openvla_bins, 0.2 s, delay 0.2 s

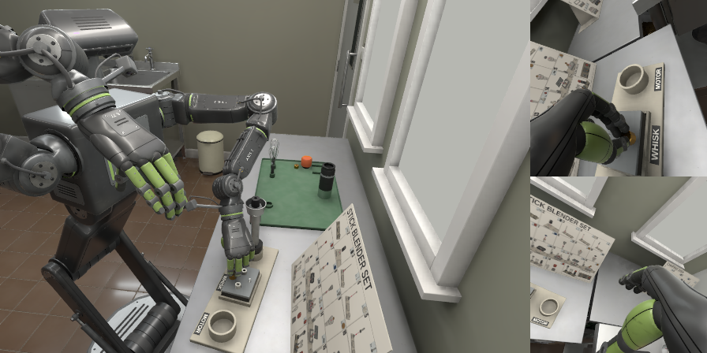R -181 28 488, -4 86 51, 92 23 -32, 96, tips 15 -12 123, 21 106 124, 4 106 125, -13 107 122, -28 104 102. L -88 250 841, -3 86 51, -31 -50 81, 3, tips 15 -38 124, 23 -56 125, 7 -56 126, -10 -40 66, -21 -39 59. Base. Camera 721, 3 -86 -51

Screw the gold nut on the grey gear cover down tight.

128 128 128 128 128 128 255 128 128 128 128 128 128 128 128 128 128 128 128 128 128 128 128 128 128 128 128 128 10 128 128 128 129 128 128 127 133 126 128 128 128 128 128 128 128 128 128
